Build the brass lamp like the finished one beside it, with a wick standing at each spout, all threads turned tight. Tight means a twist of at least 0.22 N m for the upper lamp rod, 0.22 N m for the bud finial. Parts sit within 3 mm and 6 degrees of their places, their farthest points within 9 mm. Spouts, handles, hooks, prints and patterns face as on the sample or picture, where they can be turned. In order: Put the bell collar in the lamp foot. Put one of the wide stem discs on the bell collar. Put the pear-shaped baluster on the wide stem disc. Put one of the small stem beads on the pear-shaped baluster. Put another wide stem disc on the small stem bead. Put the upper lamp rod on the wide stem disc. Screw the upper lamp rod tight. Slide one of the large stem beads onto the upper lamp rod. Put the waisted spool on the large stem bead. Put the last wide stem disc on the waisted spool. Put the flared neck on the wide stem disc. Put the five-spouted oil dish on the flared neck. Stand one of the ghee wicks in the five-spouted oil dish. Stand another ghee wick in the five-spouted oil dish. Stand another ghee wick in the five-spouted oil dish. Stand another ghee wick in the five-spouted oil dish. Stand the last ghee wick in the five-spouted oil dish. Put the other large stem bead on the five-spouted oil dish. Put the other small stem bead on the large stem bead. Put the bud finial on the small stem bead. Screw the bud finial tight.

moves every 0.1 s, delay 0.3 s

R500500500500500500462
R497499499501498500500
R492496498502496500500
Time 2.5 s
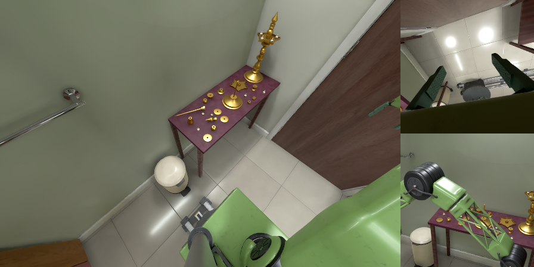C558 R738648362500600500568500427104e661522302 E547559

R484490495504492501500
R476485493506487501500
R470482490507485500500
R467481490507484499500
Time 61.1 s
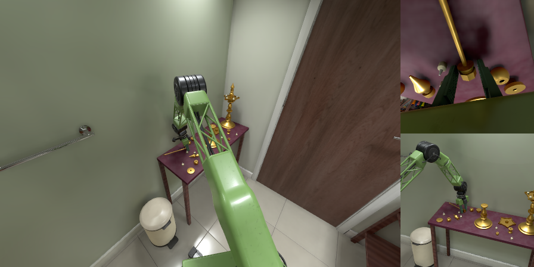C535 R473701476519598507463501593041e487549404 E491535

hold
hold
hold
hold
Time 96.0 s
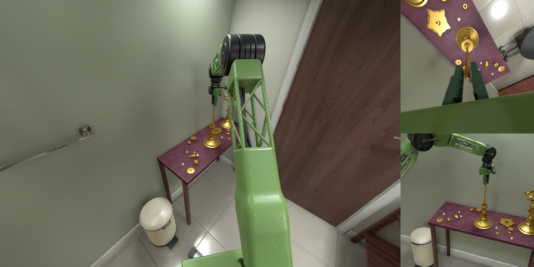C535 R525611497500600500550500413017e533514387 E491535

R500500500500459500500
R500500500500459500500
R500500500500459500500
R500501500500460499500
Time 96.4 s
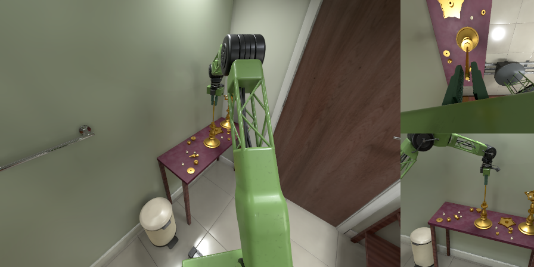C535 R525611497500600500591500458017e533514387 E491535

R500501500500460499500
R500500500500459500500
R500499500500459500500
R500500500500459500500
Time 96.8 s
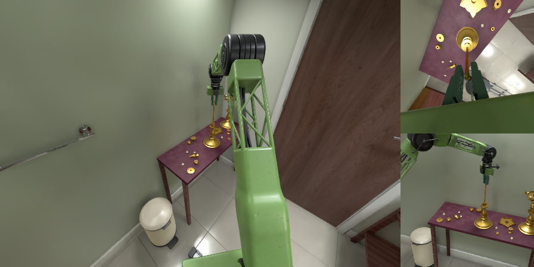C535 R525611497500600500598500519017e533514387 E491535

R499500500500459500500
R500500500500460500500
R500500500500460500500
R500500500500459500500
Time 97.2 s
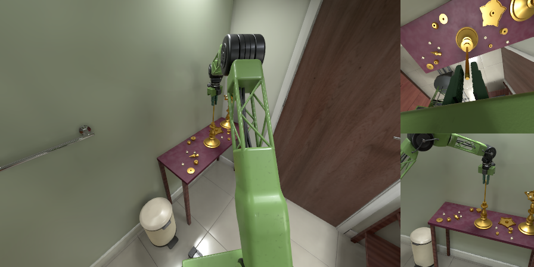C535 R525611497500600500568500573017e533514387 E491535

R500500500500459500500
R500500500500459500500
R500500500500459500500
R500500500500459500500
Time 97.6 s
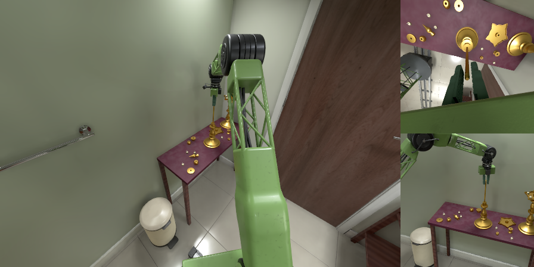C535 R525611497500600500513500599017e533514387 E491535

R500500500500459500500
R500501500500460500500
R500500500500460500500
R500499500500459500500
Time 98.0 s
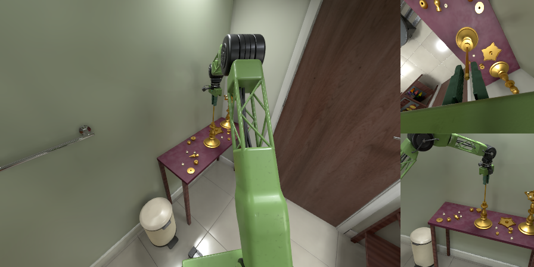C535 R525611497500600500452500588017e533514387 E491535

R500500500500459500500
R500501500500464500500
R500500500500480500500
hold
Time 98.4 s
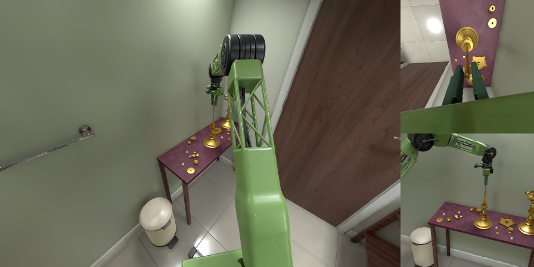C535 R525611497500600500410500543017e533514387 E491535

hold
hold
R500500500501500500483
hold
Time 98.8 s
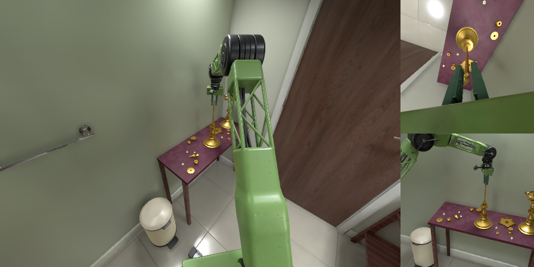C535 R525611497500600500401500511017e533514387 E491535

R500500500500500500500
hold
hold
hold
R500500500500505500500
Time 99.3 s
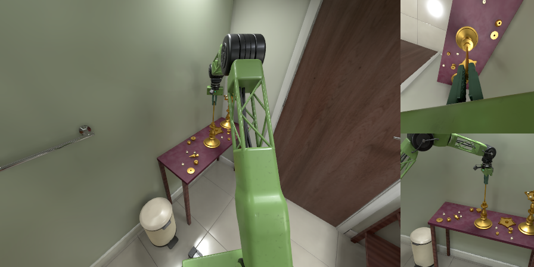C535 R525611497500600501401500511008e533513387 E491535

R500501500500520500500
R500501500500533500500
R500501500500539500500
R500501500500541500500
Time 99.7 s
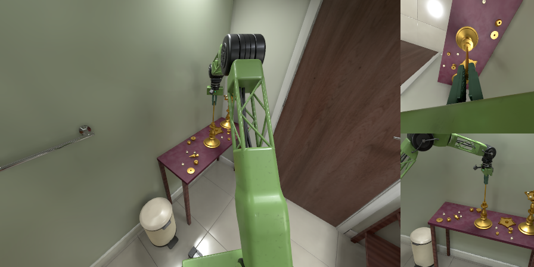C535 R525611497500600501401500514007e533513387 E491535

R500501500500540500500
R500501500500540500500
R500501500500540500500
R500501500500540500500
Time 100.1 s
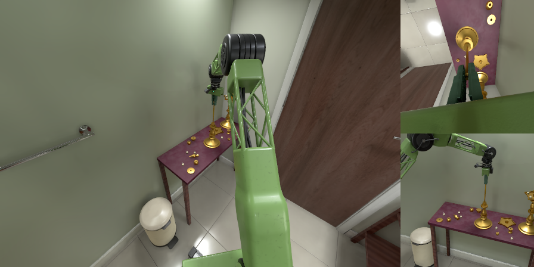C535 R525611497500600501424500565007e533513387 E491535

R500501500500541500500
R500501500500541500500
R500501500500541500500
R500501500500541500500
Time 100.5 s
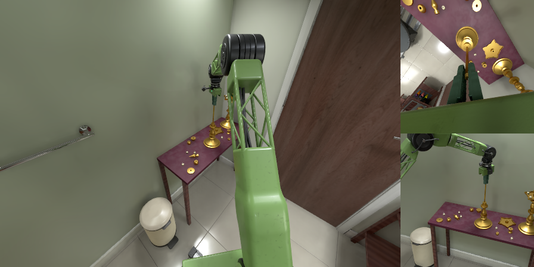C535 R525611497500600500475500597007e533514387 E491535

R500501500500541500500
R500501500500541500500
R500501500500541500500
R500501500500541500500
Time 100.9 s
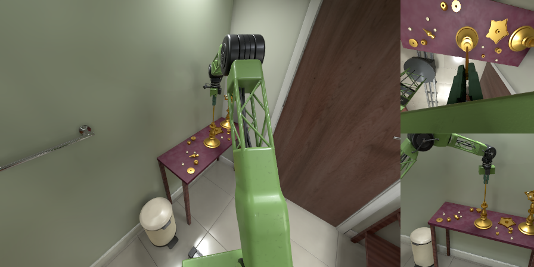C535 R525611497501600500537500593007e533514387 E491535

R500501500500541500500
R500501500500541500500
R500501500500541500500
R500501500500541500500
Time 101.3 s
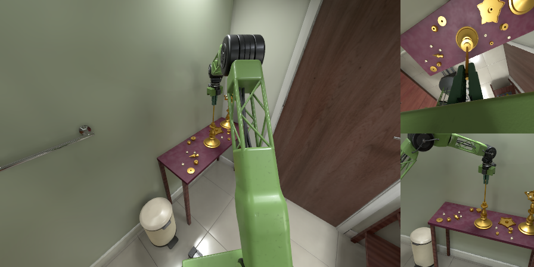C535 R525611497500600500584500554007e533514387 E491535

R500501500500541500500
R500501500500541500500
R500501500500541500500
R500501500500541500500
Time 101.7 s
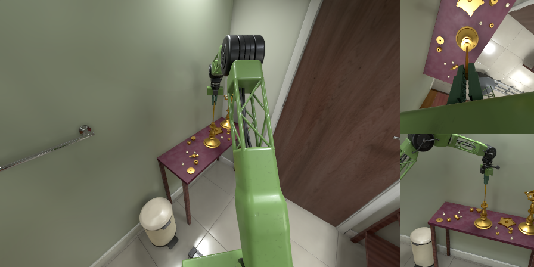C535 R525611497500600499600500494007e533514387 E491535

R500501500500541500500
R500501500500539500500
R500500500500524500500
R500500500500508500500
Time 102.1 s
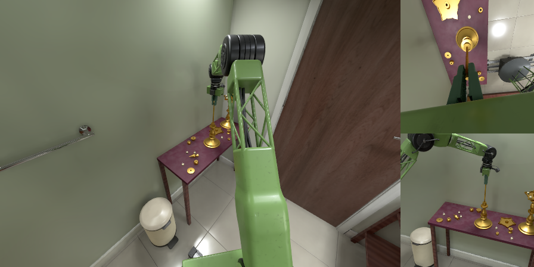C535 R525611497500600499577500437007e533514387 E491535

hold
hold
R500500500500500500510
hold
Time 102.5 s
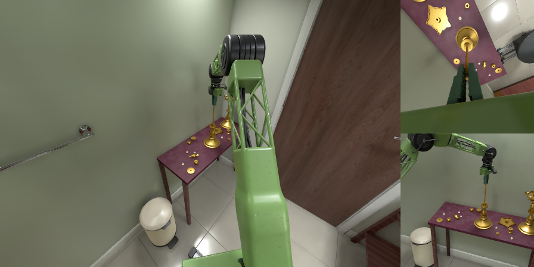C535 R525611497500600500549500413007e533514387 E491535

hold
hold
hold
hold
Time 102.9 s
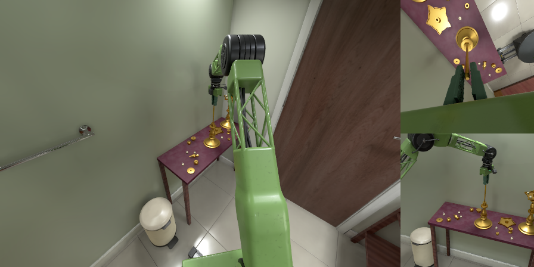C535 R525611497500600500549500413017e533514387 E491535

R500500500500500500524
R499500500
R497499499502498501500
R494499497504496502500
R490497494506493503500
R486497493509490504500
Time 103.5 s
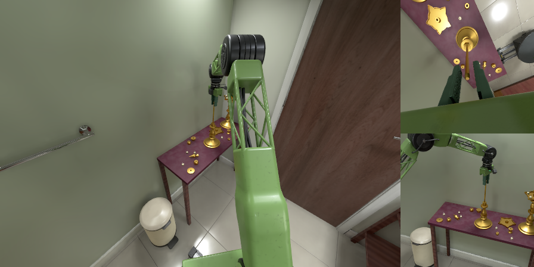C535 R525611497500600500549500413032e533514387 E491535

R484498491511489505500
R484501491512489505500
R485505493512489504500
R487507493513489503500
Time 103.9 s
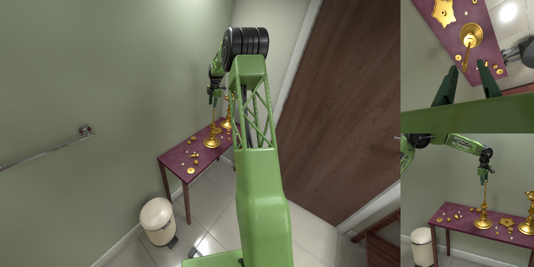C535 R521611495495599509557510419041e533508381 E491535

R489512493514489501500
R490515493514490500500
R492521493514491498500
R496526495514491496500
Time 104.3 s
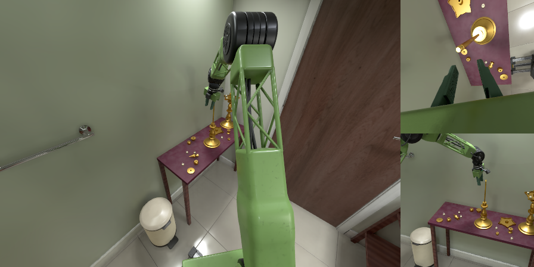C535 R514613492486596525569528433041e533501372 E491535

R498528496514492494500
R500529498514493492500
R503528499513494490500
R506526502512495490500
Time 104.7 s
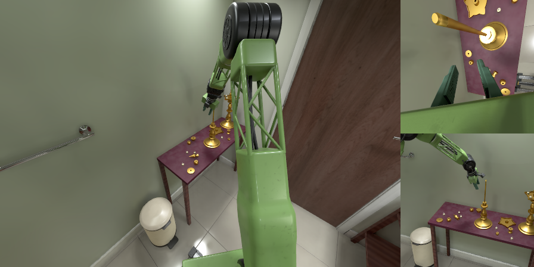C535 R511621489484589543579538452041e531498368 E491535

R507522503511496490500
R509519504509498490500
R511517505509499489500
R512517507509499487500
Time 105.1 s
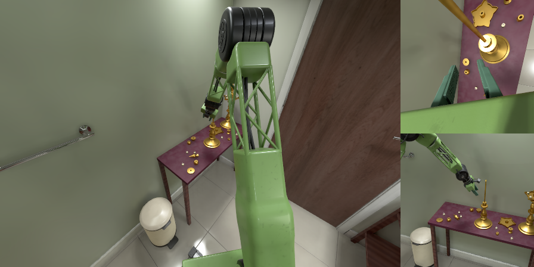C535 R512634489491580559588535467041e528500371 E491535

R513516509509499486500
R514514510509500485500
R515513509507500486500
R514510509506500487500
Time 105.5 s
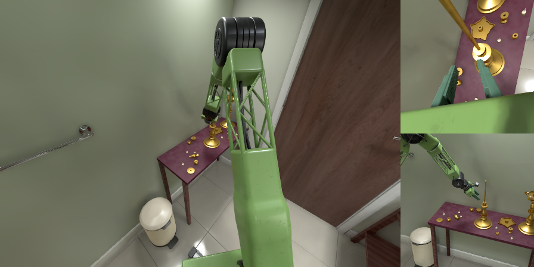C535 R516642491502572569594523474041e526505377 E491535

R512506507505501490500
R507505505503501493500
R504502503
R502501502501500499500
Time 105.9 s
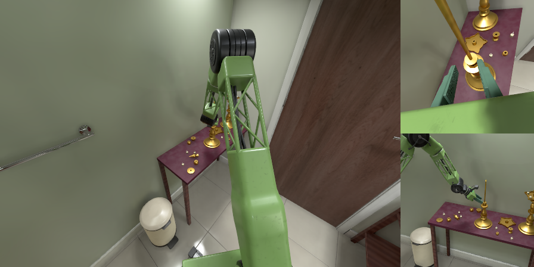C535 R523647495515562577597505476041e523511384 E491535

hold
hold
hold
R500501501500503500500
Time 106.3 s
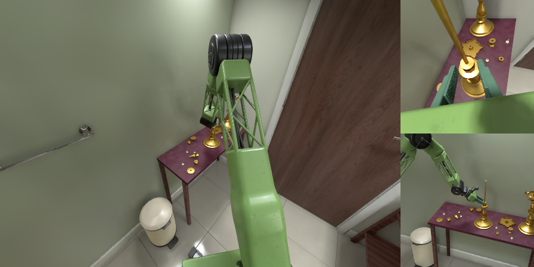C535 R525648497520558579597500476041e522514386 E491535

R500501502500506500500
R501502503500510500500
R502503503500513500500
R502505505500514500500
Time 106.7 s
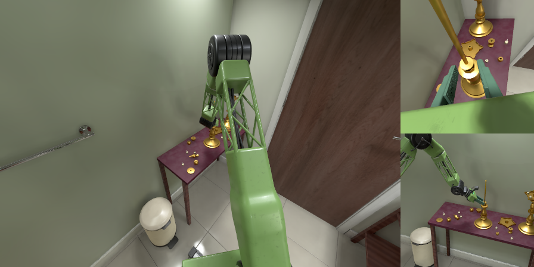C535 R525648497522558578596500473041e522514386 E491535

R503505506500513500500
R503506506500509500500
R504506506500505499500
R503503505
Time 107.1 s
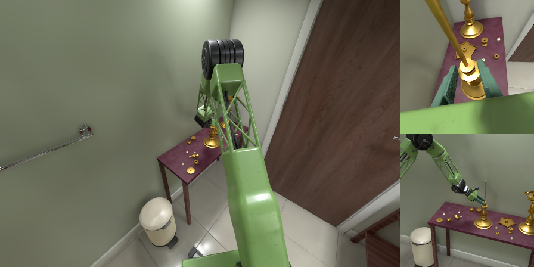C535 R526650499536558573589500455041e517517388 E491535

R501501502500500500500
hold
hold
R500500500500500500460
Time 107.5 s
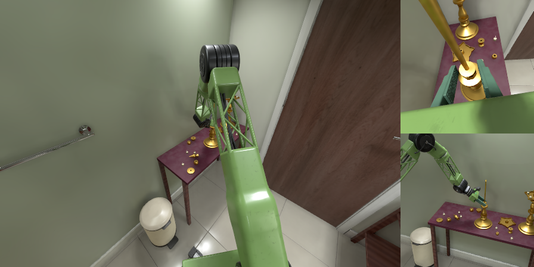C535 R527652501542558570586500449041e515521391 E491535

hold
hold
hold
hold
